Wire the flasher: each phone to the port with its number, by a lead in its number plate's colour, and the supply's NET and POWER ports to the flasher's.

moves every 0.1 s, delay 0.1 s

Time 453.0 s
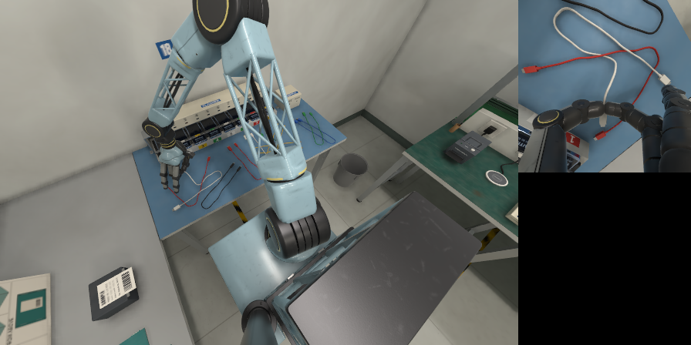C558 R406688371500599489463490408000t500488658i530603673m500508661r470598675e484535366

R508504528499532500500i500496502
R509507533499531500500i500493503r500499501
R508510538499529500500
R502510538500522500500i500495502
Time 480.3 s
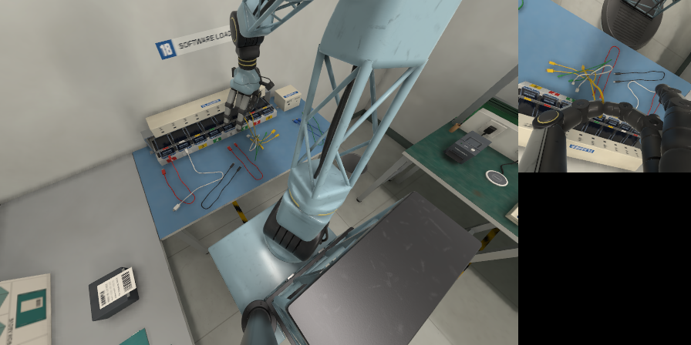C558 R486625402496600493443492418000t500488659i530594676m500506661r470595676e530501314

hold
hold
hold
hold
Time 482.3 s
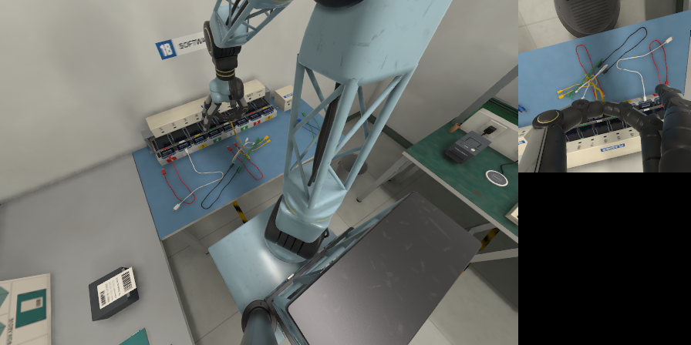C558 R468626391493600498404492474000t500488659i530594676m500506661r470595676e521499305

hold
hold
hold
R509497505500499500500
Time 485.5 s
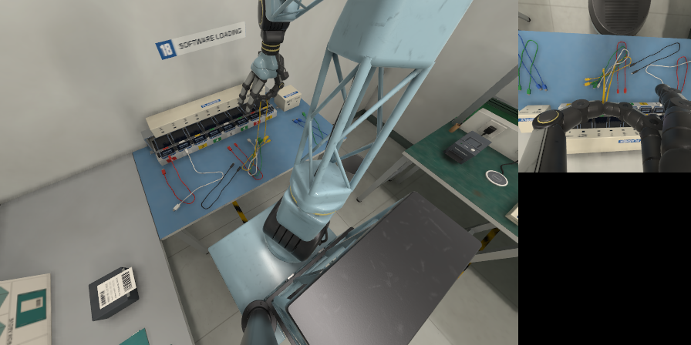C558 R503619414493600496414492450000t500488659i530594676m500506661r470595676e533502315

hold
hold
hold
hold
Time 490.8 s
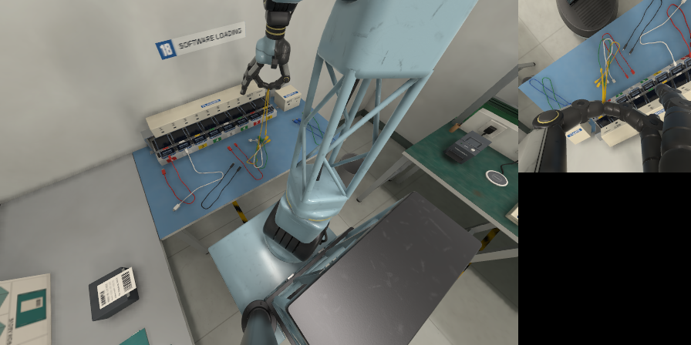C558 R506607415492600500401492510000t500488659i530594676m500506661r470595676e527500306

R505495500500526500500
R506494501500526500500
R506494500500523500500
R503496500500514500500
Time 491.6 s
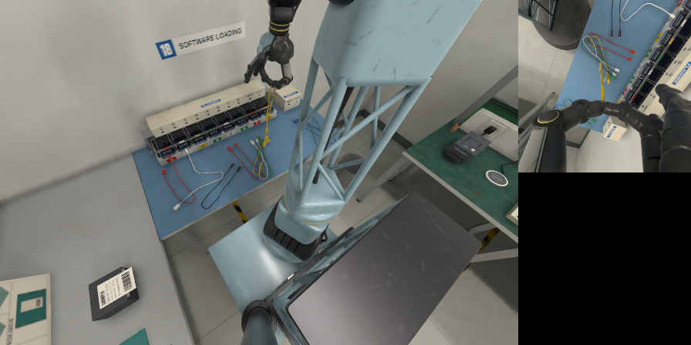C558 R509604415494600504418493557000t500488659i530594676m500506661r470595676e525499302

hold
hold
hold
hold
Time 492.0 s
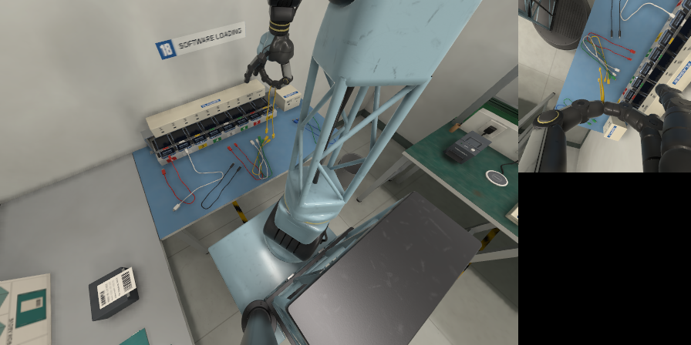C558 R509604415494600504418493557000t500488659i530594676m500506661r470595676e525499303

hold
hold
hold
hold
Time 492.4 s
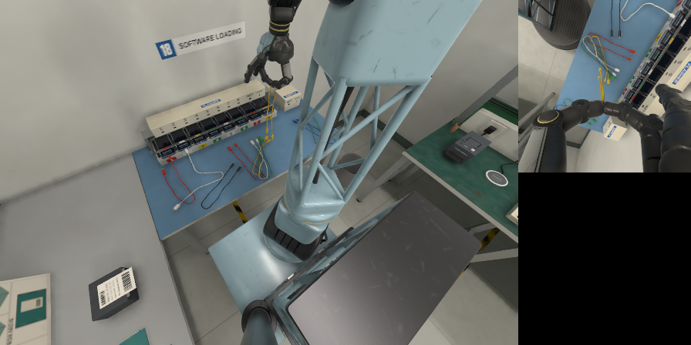C558 R509604415494600504418493557000t500488659i530594676m500506661r470595676e525499303

hold
hold
hold
hold
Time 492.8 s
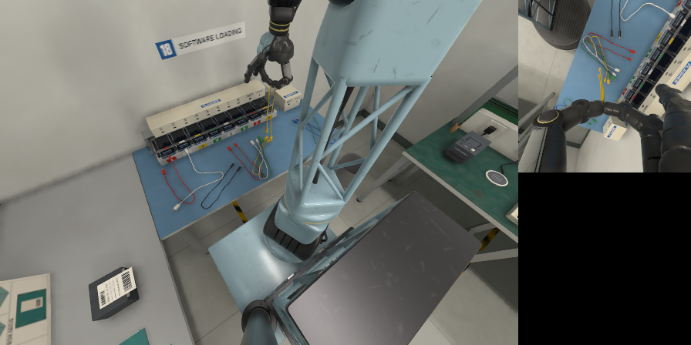C558 R509604415494600504418493557000t500488659i530594676m500506661r470595676e525499303

hold
hold
hold
hold
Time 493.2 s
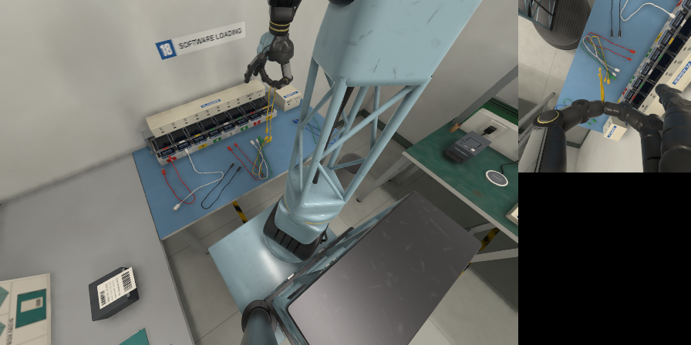C558 R509604415494600504418493557000t500488659i530594676m500506661r470595676e525499303

hold
hold
hold
hold
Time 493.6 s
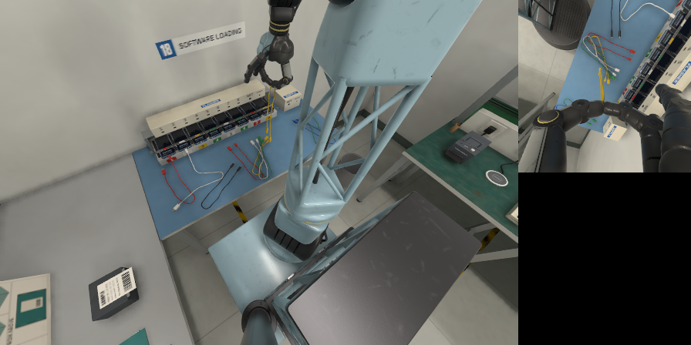C558 R509604415494600504418493557000t500488659i530594676m500506661r470595676e525499303

hold
hold
hold
hold
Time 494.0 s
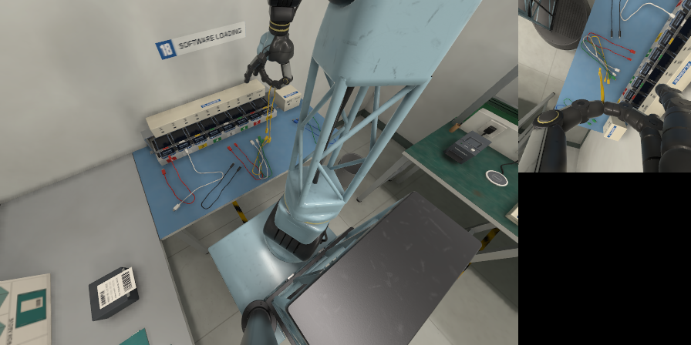C558 R509604415494600504418493557000t500488659i530594676m500506661r470595676e525499303

hold
hold
hold
hold
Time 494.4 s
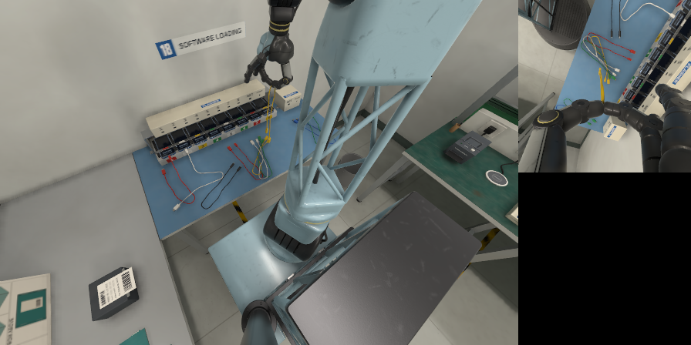C558 R509604415494600504418493557000t500488659i530594676m500506661r470595676e525499303

hold
R488500493500503500500
R475499486500507500500
R461498478501510500500
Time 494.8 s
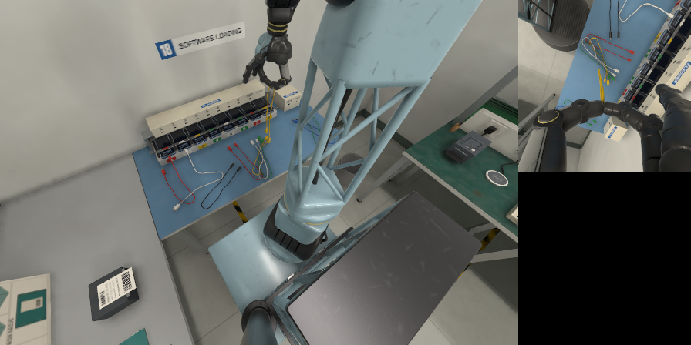C558 R506604413494600504420493559000t500488659i530594676m500506661r470595676e524499302

R454499474500513500500
R450499472500516500500
R449499472500519501500e482499477
R450498471500521501500e482500478
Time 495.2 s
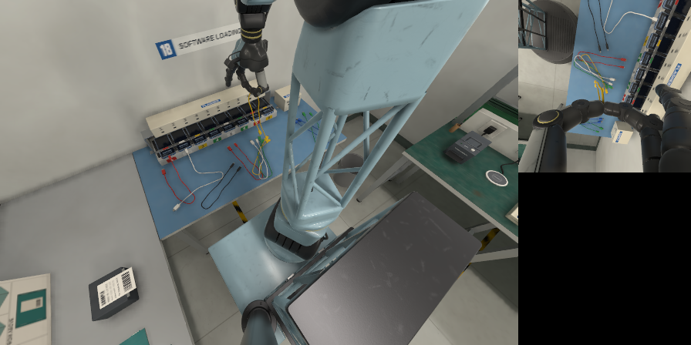C558 R487604403495600506434493575000t500488659i530594676m500506661r470595676e517498293

R450499471499522501500e485501482
R449499472500522501500
R450499473500523501500
R450499472500524501500
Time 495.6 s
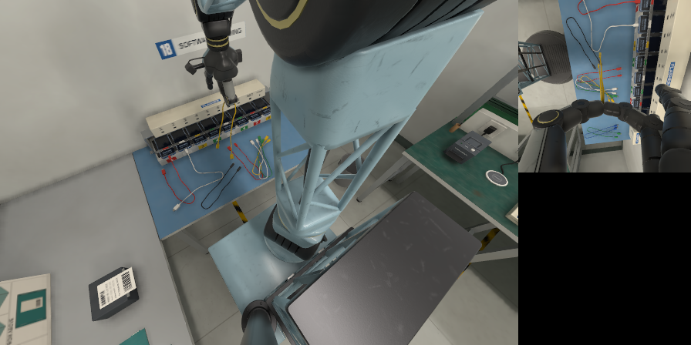C558 R466603391497600508461492592000t500488659i530594676m500505661r470595676e511499284

R450500472499525501500
R453500473499525501500e497500501
R455500475500523501500e499500506
R461501478500520501500e503499512
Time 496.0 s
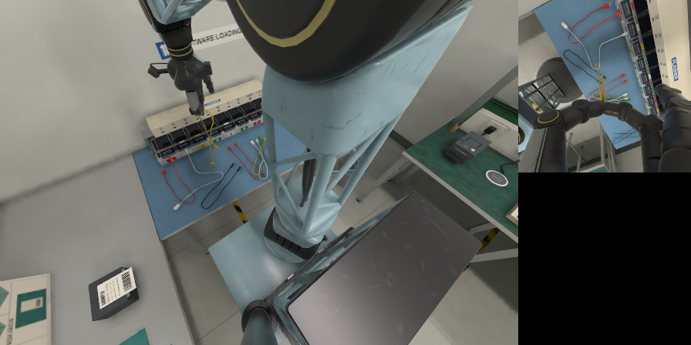C558 R446603379500600508496492600000t500488659i530594676m500505661r470595676e509499283

R468501482499516501500
R473500485499514502500
R473501486500514502500e519501535
R472502484500514501500e519502543
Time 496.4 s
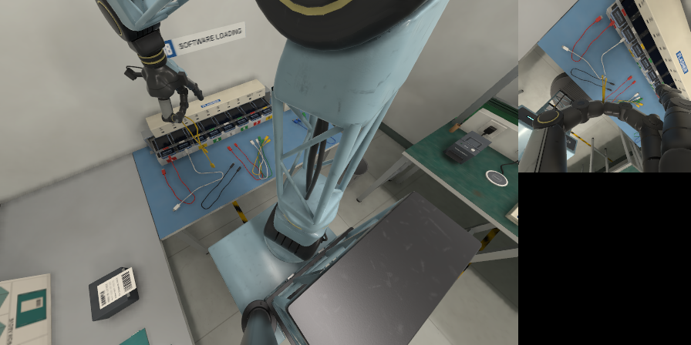C558 R432604372501600508520492598000t500488659i530594676m500505661r470595676e512498290

R472502485499513501500
R472501484499513501500
R471502484500513500500
R472501484500512500500
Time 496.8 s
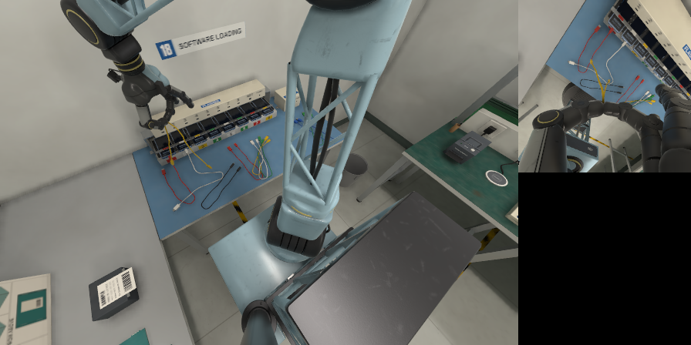C558 R421604365502600507538492592000t500488659i530594676m500505661r470595676e517500307

R472501484499512501500e492508531
R472501483500513501500e491510534
R470501483500513501500e488512538
R468501482500512501500e484514540
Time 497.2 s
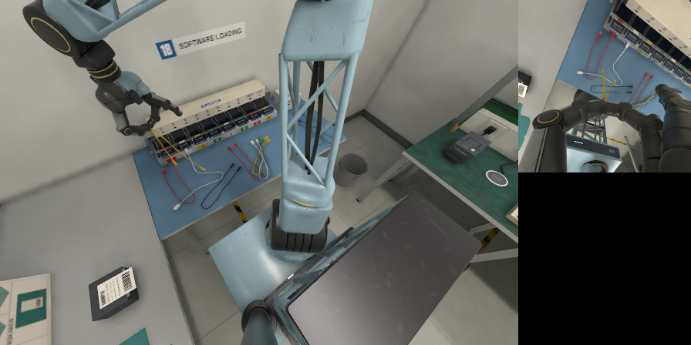C558 R409605358504600507555492583000t500488659i530594676m500505661r470595676e514503320

R467502481499512500500e479514533
R467503481500512500500e473513522
R465505479500512501500e470511515
R467507480500511501500e470510512
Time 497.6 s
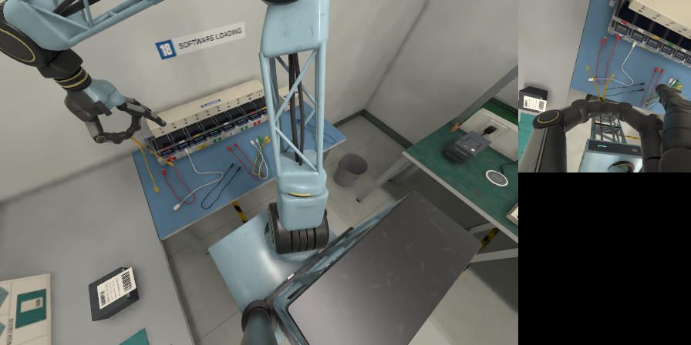C558 R395606350505600506569492572000t500488659i530594676m500505661r470595676e505508334

R474514485500509501500
R482521490500507501500
R491515495
R498505499
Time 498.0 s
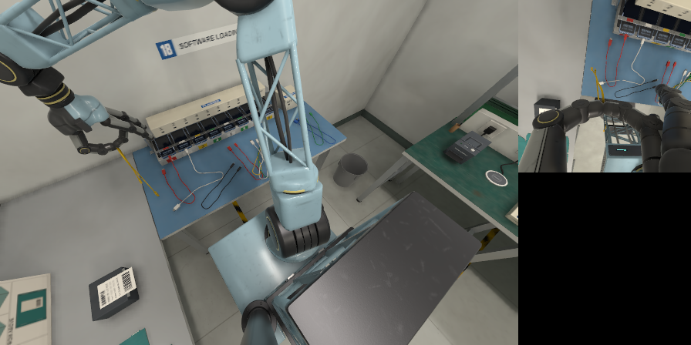C558 R385612345506600505577492563000t500488659i530594676m500505660r470595676e494513338

hold
hold
hold
hold
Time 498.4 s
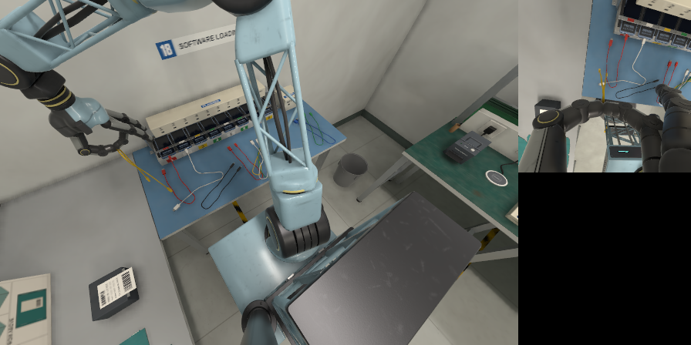C558 R385613344505600505577493563000t500488659i530594676m500505660r470595676e494513338

R508509504
R516519509
R526522516e515498503
R531520520500501500500e520497502
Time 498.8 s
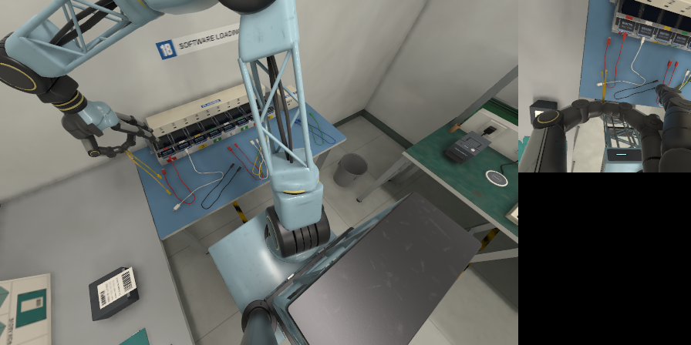C558 R389618347505600505577493563000t500488659i530594676m500505660r470595676e495513338

R534520521
R534522521
R533523520e517497500
R532523521e516499502
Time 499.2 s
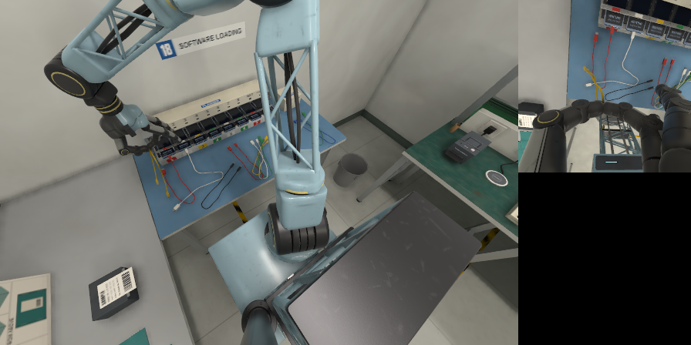C558 R403627356505600505578493563000t500488659i530594676m500505660r470595676e504511338

R532524520e515500503
R531525519
R529527519
R528529519
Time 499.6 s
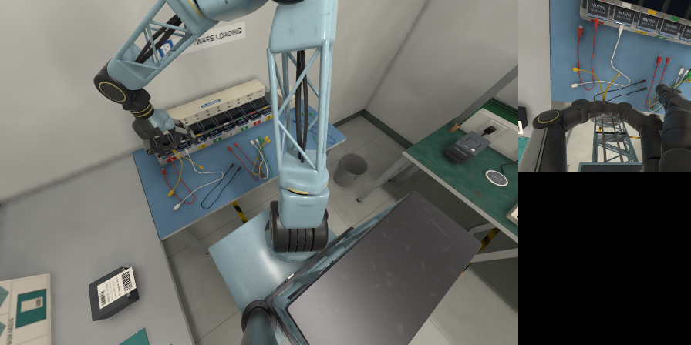C558 R416637364505600505578493563000t500488659i530594676m500505660r470595676e510510339

R528530517e508505512
R528531517e508506514
R527532517e507508515
R525533516e505508514
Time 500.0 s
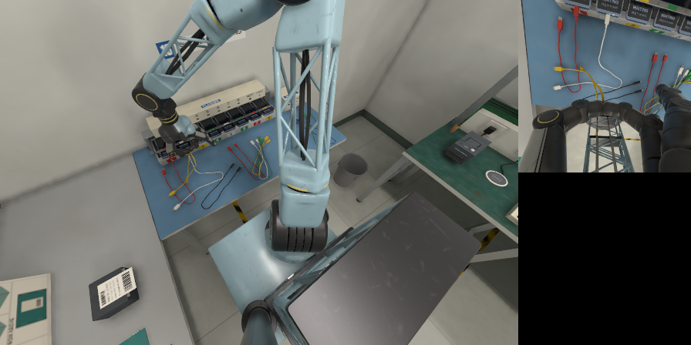C558 R428650371505600505577493563000t500488659i530594676m500505660r470595676e514512344

R524533515e503509516
R524534515e502510517
R523535515e501511518
R522535514e500513519
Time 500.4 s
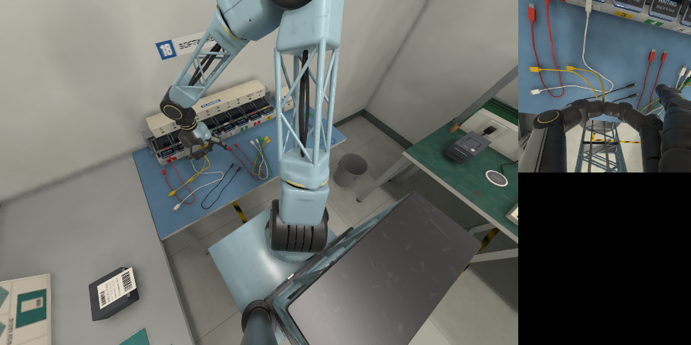C558 R438665378505600505578493563000t500488659i530594676m500505660r470595676e516516351

R521535513e499513520
R521537513e497515520
R520538513e496516521
R519538512e495517521
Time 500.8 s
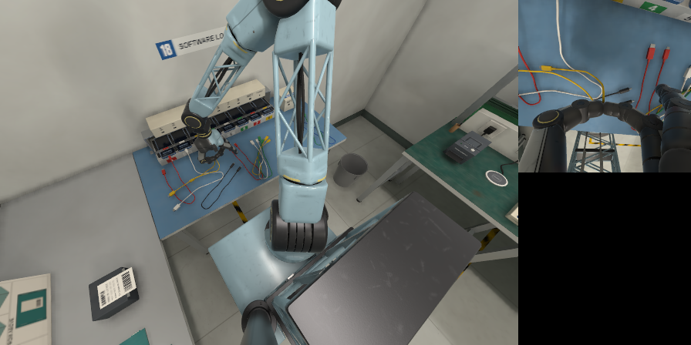C558 R447680383505600505577493563000t500488659i530594676m500505660r470595676e516522360

R518538512e493518521
R518538511e492519521
R516534510e492518519
R513528508m500477483e493515515
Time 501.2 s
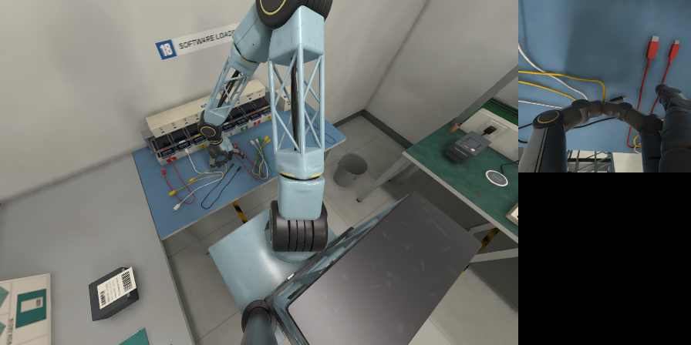C558 R454696388505600505577493563000t500488659i530594676m500505660r470595676e515530370

R507516504t500510492i500508496m500485489r500508496
Rt500499497i500517491m500502496r500517491
R500499500t500490500i500522487m500514499r500522486
Rt500489500i500522485m500516500r500520486
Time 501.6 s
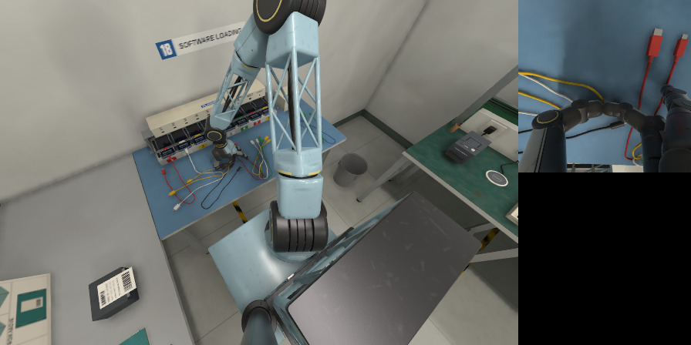C558 R457702390505600505578493563000t500487658i530605671m500506659r470606671e513534374

Rt500490500i500515488m500514502r500514489
Rt500495499m500506501r500509493
Ri500504496r500505496
R500498500
